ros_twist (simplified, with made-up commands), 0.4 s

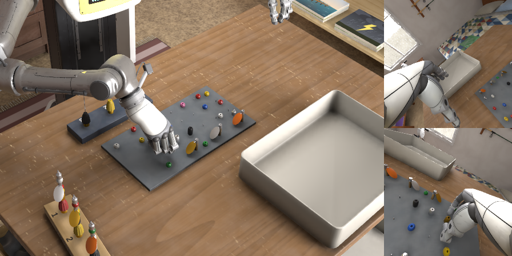R 717 -178 25, 0 18 -98, 99 14 2, 13, tips 16 30 122, 18 72 124, 7 47 80, -10 44 71. L 678 135 323, 0 0 -100, -100 0 0, 104, tips 9 10 133, 25 -112 135, 6 -113 135, -11 -113 131. Camera 1686 -809 1203, -58 43 -69, 56 83 5

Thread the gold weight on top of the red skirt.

right_twist: {linear: {x: 0.001, y: -0.001, z: -0.021}, angular: {x: 0.00, y: 0.00, z: 0.00}}
right_gripper: {position: 0.013}
right_thumb: {thumb_x: 0.000, thumb_y: 0.000, thumb_z: 0.000}
right_index: {index_x: 0.000, index_y: 0.000, index_z: 0.000}
right_middle: {middle_x: 0.000, middle_y: 0.000, middle_z: 0.000}
right_ring: {ring_x: 0.000, ring_y: 0.000, ring_z: 0.000}
left_twist: {linear: {x: 0.000, y: 0.000, z: 0.000}, angular: {x: 0.00, y: 0.00, z: 0.00}}
left_gripper: {position: 0.104}
left_thumb: {thumb_x: 0.000, thumb_y: 0.000, thumb_z: 0.000}
left_index: {index_x: 0.000, index_y: 0.000, index_z: 0.000}
left_middle: {middle_x: 0.000, middle_y: 0.000, middle_z: 0.000}
left_ring: {ring_x: 0.000, ring_y: 0.000, ring_z: 0.000}
